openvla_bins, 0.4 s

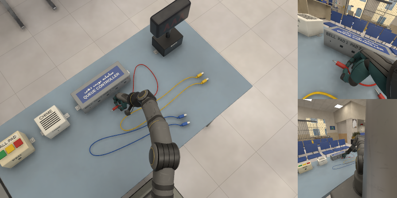R -150 36 1224, -35 58 74, -63 -73 27, 0, tips 15 28 90, 16 45 92, 6 36 56. Base. Camera 1183, 0 -35 -94

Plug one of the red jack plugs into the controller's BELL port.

129 124 117 128 128 128 0 128 128 128 128 128 128 128 129 128 128 128 128
